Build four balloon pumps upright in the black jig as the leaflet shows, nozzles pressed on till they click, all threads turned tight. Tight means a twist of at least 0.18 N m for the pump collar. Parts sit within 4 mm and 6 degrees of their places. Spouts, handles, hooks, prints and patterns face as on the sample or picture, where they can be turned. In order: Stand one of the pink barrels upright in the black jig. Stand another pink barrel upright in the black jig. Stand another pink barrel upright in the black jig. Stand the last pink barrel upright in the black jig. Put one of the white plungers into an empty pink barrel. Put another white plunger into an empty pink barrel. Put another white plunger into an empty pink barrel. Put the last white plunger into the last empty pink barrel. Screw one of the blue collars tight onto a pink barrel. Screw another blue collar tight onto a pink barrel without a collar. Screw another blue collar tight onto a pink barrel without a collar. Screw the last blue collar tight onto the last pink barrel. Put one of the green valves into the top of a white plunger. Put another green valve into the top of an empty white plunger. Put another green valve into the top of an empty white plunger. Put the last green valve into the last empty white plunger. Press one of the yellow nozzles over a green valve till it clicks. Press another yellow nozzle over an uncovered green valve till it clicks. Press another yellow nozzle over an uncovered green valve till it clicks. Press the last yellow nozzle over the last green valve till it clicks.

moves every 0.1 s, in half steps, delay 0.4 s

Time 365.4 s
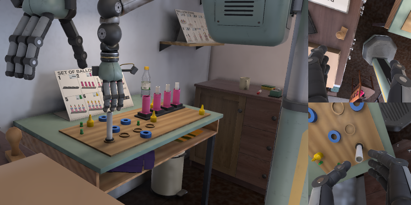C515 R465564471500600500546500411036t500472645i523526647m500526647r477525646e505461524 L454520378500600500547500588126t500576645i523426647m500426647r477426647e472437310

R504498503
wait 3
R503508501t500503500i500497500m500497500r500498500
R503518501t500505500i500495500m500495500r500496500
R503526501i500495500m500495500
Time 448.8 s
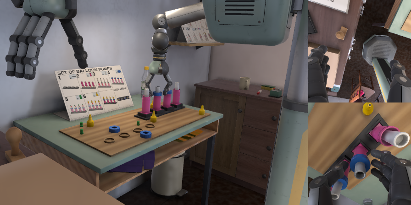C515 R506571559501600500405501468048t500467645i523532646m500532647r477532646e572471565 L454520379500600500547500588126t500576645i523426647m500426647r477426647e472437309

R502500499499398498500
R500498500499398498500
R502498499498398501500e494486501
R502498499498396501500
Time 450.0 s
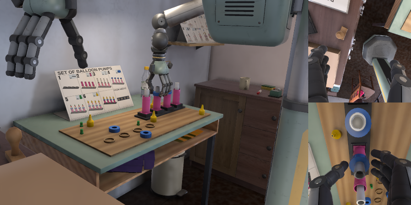C515 R506571559501600500586499449048t500467645i523532646m500532647r477532646e570465565 L454520379500600500547500588126t500576645i523426647m500426647r477426647e472437309

R502498499498400501500t500502500i500499500m500498500r500498500
R502498499498414501500t500505500i500495500m500495500r500495500
R502498499500434500500m500495500
R502498499500464500500t500505500i500495500m500495500r500495500
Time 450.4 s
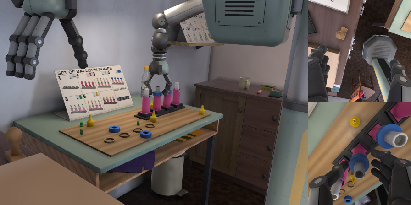C515 R506571559501600501597499524048t500467645i523532646m500532647r477532646e569463565 L454520379500600500547500588126t500576645i523426647m500426647r477426647e472437309

Rt500503499i500499500m500498499r500499500
Rt500509498i500497500m500495499r500497500
Rt500514496i500494499m500492498r500494499
Rt500515496m500491498
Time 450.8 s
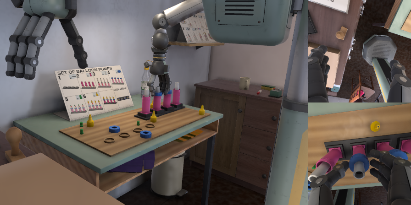C515 R506571559501600501560499580041t500470645i523528646m500528647r477528646e568460565 L454520379500600500547500588126t500576645i523426647m500426647r477426647e472437309

R502498499500504500500t500511497i500495499m500489498r500495499
R502498499500526500500t500506499i500498500m500490499r500498500
R501498497500552500500t500503499i500501500m500491498r500501500
R501500497500578500500t500502500i500503501m500492499
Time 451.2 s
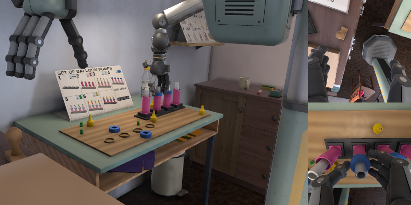C515 R506571559500600500559499581037t500474644i523525646m500529647r477524646e568460565 L454520379500600500547500588126t500576645i523426647m500426647r477426647e472437309

R502500499502594499500t500501500r500502501
R504498498502602499500t500501500i500503501m500493499r500502501
R502500499501604502500t500501500m500494499e504508500
R502500499501604502500t500501500m500495499r500502500
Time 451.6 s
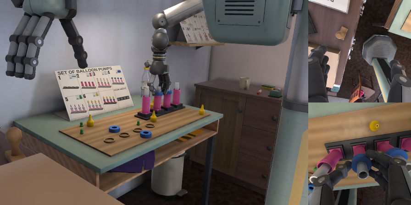C515 R506571559501600500574499568037t500476644i523521645m500530647r477521646e568461565 L454520379500600500547500588126t500576645i523426647m500426647r477426647e472437309

R502498499503604501500i500501500
R502500499502606499500i500501500
R502500499500604500500e500510500
R502500499501604502500t500501499m500496499
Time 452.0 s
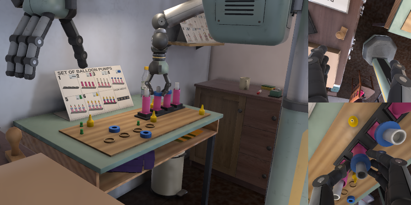C515 R506571558501600500600499500038t500473645i523524646m500529647r477523647e570463565 L454520379500600500547500588126t500576645i523426647m500426647r477426647e472437309

R502498499501604502500
R502498499500604500500e497506499
R502500499500604500500t500504499m500495499r500499500
R499500498502604499500t500507499i500498500m500494499r500498500
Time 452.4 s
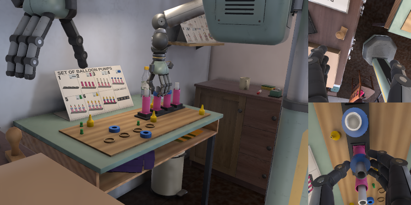C515 R506571558501600500570499429038t500472645i523525647m500529647r477525647e570466565 L454520379500600500547500588126t500576645i523426647m500426647r477426647e472437309

R501498497502604499500t500508498i500497499r500497499
R501498497501606502500m500493499
R502498499501604502500t500505499i500499500m500494499r500499500e500502500
R502498499501604502500t500503500i500501500m500495499r500501500
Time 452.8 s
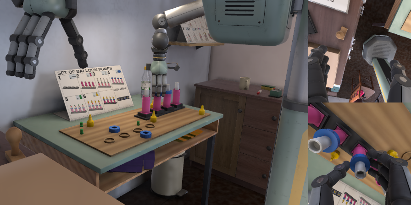C515 R506571559501600500489500401038t500472645i523525647m500528647r477524647e571468565 L454520379500600500547500588126t500576645i523426647m500426647r477426647e472437309

R502498499503604501500t500502500i500502500
R502500499502606499500t500502500i500502500r500502500
R502500499500604500500m500496499
R502498499501604502500t500502499
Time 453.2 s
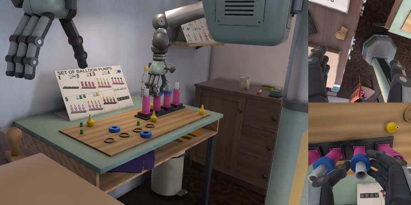C515 R506571558500600500428500431038t500473645i523523646m500529647r477522646e572469565 L454520379500600500547500588126t500576645i523426647m500426647r477426647e472437309

R503498501500604500500e497504499
R502500499500604500500
R501500497503600501500
R504498498502584499500t500501500m500499500
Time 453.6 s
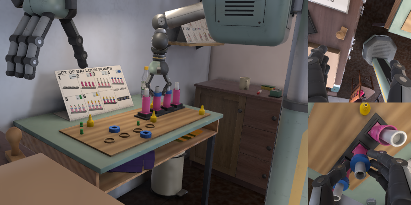C515 R506571558500600500400500503038t500472645i523525646m500528647r477524646e573472565 L454520379500600500547500588126t500576645i523426647m500426647r477426647e472437309

R502498499500566500500t500499500m500501500
R502498499500538500500i500501500r500501500
R502498499t500499500i500502500m500501500r500502500
Rt500498500m500501500
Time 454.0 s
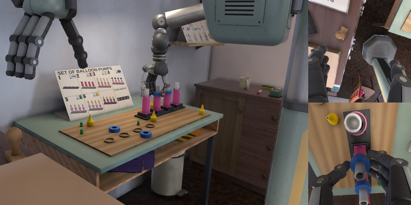C515 R506571558500600501431500572039t500472645i523525646m500528647r477524646e573473564 L454520379500600500547500588126t500576645i523426647m500426647r477426647e472437309

Rt500496500i500504500m500503500r500504500
Rt500495500i500505500m500504500r500505500
Rm500503500r500505500
R502498499501496502500m500501500
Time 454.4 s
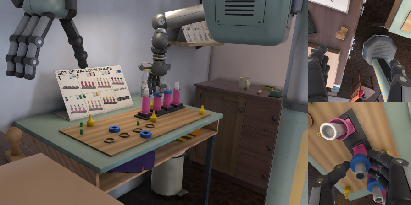C515 R506571558501600501457500590041t500471645i523526646m500530647r477525646e573474564 L454520379500600500547500588126t500576645i523426647m500426647r477426647e472437309

R500498500500474500500t500499500m500499500
R501498502500448500500i500501501e494492501
R500498500498424501500
R502498499497408499500
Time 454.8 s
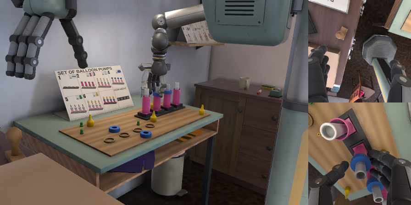C515 R506571558501600501457500590048t500467645i523530646m500533647r477530646e573474564 L454520379500600500547500588126t500576645i523426647m500426647r477426647e472437309

R504500498499400498500
R502498499500400500500e494490501
R500498500498400501500
R503498501497398499500
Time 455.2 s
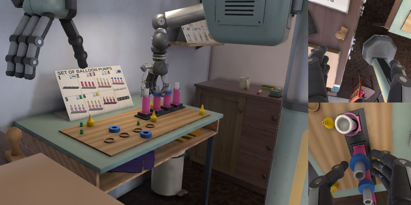C515 R506571559500600500421500562048t500467645i523532647m500532647r477531646e573473565 L454520379500600500547500588126t500576645i523426647m500426647r477426647e472437309

R503500501499398498500
R502498499500400500500e494488501
R501498497498398501500
R502498499497400499500
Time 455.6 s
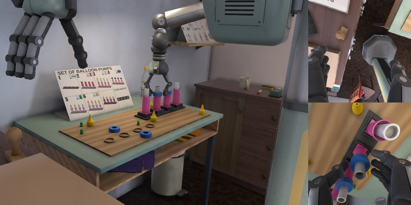C515 R506571559500600500400500499048t500467645i523532647m500532647r477531646e573471565 L454520379500600500547500588126t500576645i523426647m500426647r477426647e472437309

R502498499499398498500
R502498499500400500500
R502498499498396501500e489486501
R500498500498398501500
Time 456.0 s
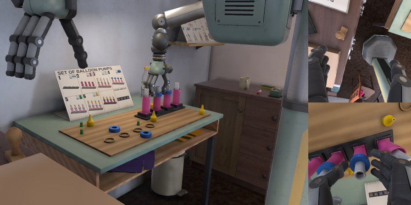C515 R506571559501600500428501430048t500467645i523532647m500532647r477531646e572469565 L454520379500600500547500588126t500576645i523426647m500426647r477426647e472437309

R500498500500398500500
R502500499499402498500t500502500i500497500m500498500r500499501
R502498499499418498500t500505500i500494500m500494500r500495501
R502498499500436500500t500509500i500491500m500491500r500492501
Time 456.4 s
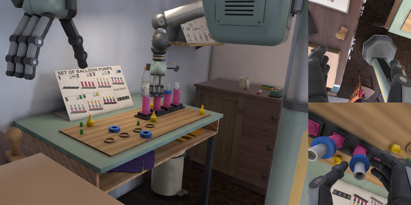C515 R506571559501600500498500400048t500467645i523532647m500532647r477531646e571467565 L454520379500600500547500588126t500576645i523426647m500426647r477426647e472437309

R502498499500464500500t500511500i500489500m500489500r500489500
R502498499500488500500t500505500i500494500m500493500r500494500
Rt500499499i500494499m500499499r500494499
Rt500505498i500498499m500495498r500498499
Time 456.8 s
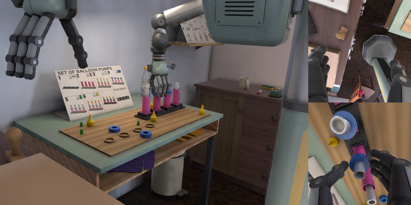C515 R506571559502600501568499427043t500469645i523528647m500529647r477529647e570466565 L454520379500600500547500588126t500576645i523426647m500426647r477426647e472437309

R502500499500504500500t500513496i500495498m500492497r500495498
R502500499500526500500t500519494i500493498m500489497r500493498
R502498499501552502500t500519494i500493498m500487497r500493498
R502498499501576502500m500485496e500500500
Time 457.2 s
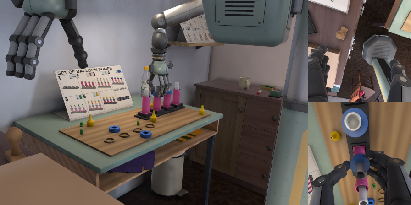C515 R506571559502600501576499435038t500472646i523520647m500527648r477521647e570466565 L454520379500600500547500588126t500576645i523426647m500426647r477426647e472437309

R502498499503592501500m500484496
R501498497503600501500
R501500497503602501500
R502498499503602501500
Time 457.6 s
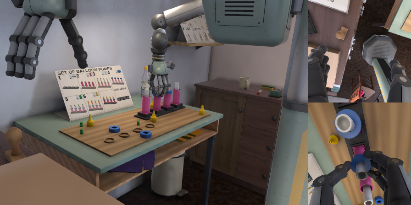C515 R506571559501600501561500421036t500475644i523517646m500528647r477518646e570466565 L454520379500600500547500588126t500576645i523426647m500426647r477426647e472437309

R502498499503602501500
R503500501503604501500e497508499
R503500501503600501500
R502498499503590501500
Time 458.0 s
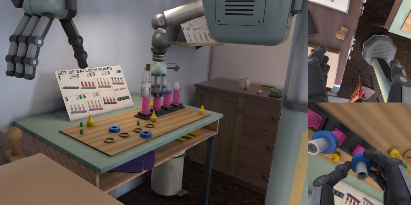C515 R506571558501600501493501400036t500475644i523516646m500528647r477518646e571468565 L454520379500600500547500588126t500576645i523426647m500426647r477426647e472437309

R502498499503578501500
R502498499501562502500
R502498499500546500500e496496500
R502498499502540499500
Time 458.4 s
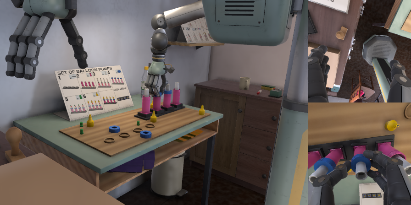C515 R506571558502600501420502440036t500475644i523516646m500528647r477518646e571471565 L454520379500600500547500588126t500576645i523426647m500426647r477426647e472437309

R502498499502540499500
R504500498500540500500
R503500501500540500500
R503498501502540499500
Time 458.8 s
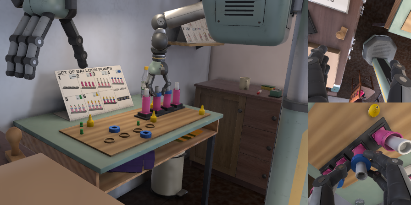C515 R506572558501600501403502476036t500475644i523516646m500528647r477518646e572471565 L454520379500600500547500588126t500576645i523426647m500426647r477426647e472437309

R502498499502540499500
R502500499502540499500
R502500499502538499500
R502498499500528500500
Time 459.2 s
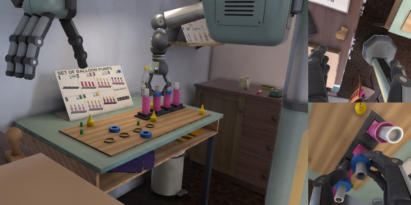C515 R506572558502600501400501507036t500475644i523516646m500528647r477518646e572472565 L454520379500600500547500588126t500576645i523426647m500426647r477426647e472437309

R504498498500518500500
R504500498500514500500
R502498499500496500500t500516495r500493497
hold
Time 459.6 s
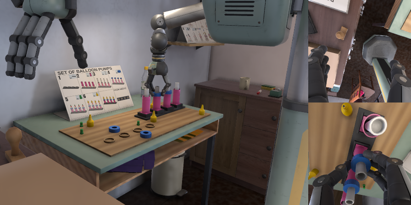C515 R506572559502600502407501536036t500475644i523516645m500528647r477518646e571473564 L454520379500600500547500588126t500576645i523426647m500426647r477426647e472437309

hold
hold
hold
Rt500508498i500498499m500492498r500497499
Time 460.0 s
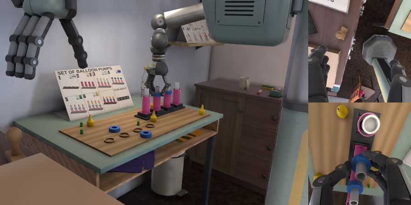C515 R506572558502600501409501541036t500475644i523515645m500528647r477518646e572473564 L454520379500600500547500588126t500576645i523426647m500426647r477426647e472437309

Rt500501500i500499500m500500501r500500501
Rt500499500i500501500m500501500r500501500
hold
R502500499500500500500t500500499i500501500m500501500r500501500
R502496499t500499500i500502500m500501500r500501500
R500482500t500495500i500506500m500505500r500505500
R498462496500498500500t500491500i500515501m500508499r500513500e499478503
R493440486500494500500t500493500i500516501m500505499r500515500e488456504
R482424473500488500500t500499500i500507501m500499499r500507500e481440503
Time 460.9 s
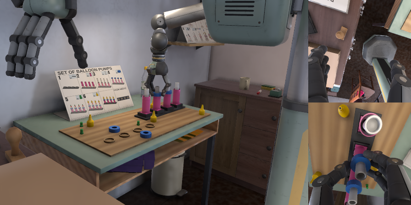C515 R506572558502600501408501539040t500473645i523516645m500530647r477520646e572473564 L454520379500600500547500588126t500576645i523426647m500426647r477426647e472437309

R470434452500478500500t500499500i500504500m500500499r500503500e460440500
R460454437499468498500t500496500i500505500m500504500r500503500e440442492
R454478429499464498500t500495500i500506500r500504500e428448486
R451498424498462501500i500505500m500503500e423468480
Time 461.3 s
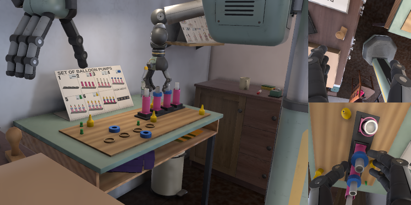C515 R505564557502600501407501537052t500466645i523528646m500536647r477530646e572468565 L454520379500600500547500588126t500576645i523426647m500426647r477426647e472437309

R451512424498462501500
R454522425498462501500m500499500
R454530425498462501500m500498500
R454532429498464501500
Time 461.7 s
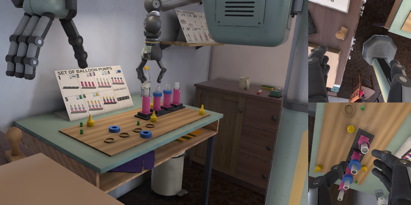C515 R497554545502600502401501516057t500464645i523534646m500538646r477535646e560455563 L454520379500600500547500588126t500576645i523426647m500426647r477426647e472437309

R454534429498464501500e424514459
R455536431500464500500e430524459 Le499498503
R454540429499464503500
R457546432499466503500
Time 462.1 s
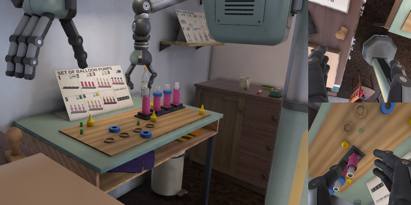C515 R486559528501600501401501487059t500462645i523536646m500538646r477536646e544456558 L454520379500600500547500588126t500576645i523426647m500426647r477426647e472437310

R459550435499468503500
R462554441499470503500
R469556451498474501500
R478556464500480500500
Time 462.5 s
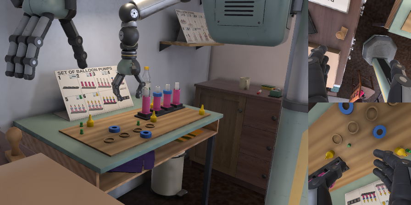C515 R474568510501600500410501457058t500462645i523536646m500537646r477536646e525463546 L454520378500600500547500588126t500576645i523426647m500426647r477426647e472437309

R490544480501490502500
R497532490499496503500e490516485
R500514500
hold
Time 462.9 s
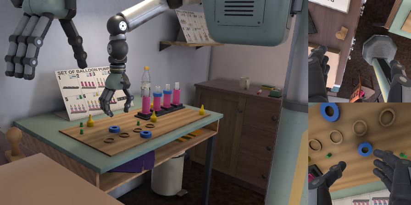C515 R466579499501600500420500441058t500462645i523536646m500537646r477536646e517470538 L454520378500600500547500588126t500576645i523426647m500426647r477426647e472437309

hold
R506506499
R508516498
R506522499
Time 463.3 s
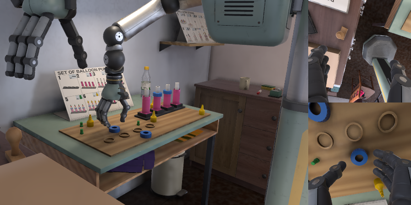C515 R465587496500600500423500437058t500462645i523536646m500537646r477536646e514473533 L454520379500600500547500588126t500576645i523426647m500426647r477426647e472437309

R503522501t500502500i500498500m500498500r500499500
R503518501t500505500i500495500m500495500r500495500
R503512501t500509500i500492500m500492500r500492500
R503506501t500511500i500489500m500489500r500489500
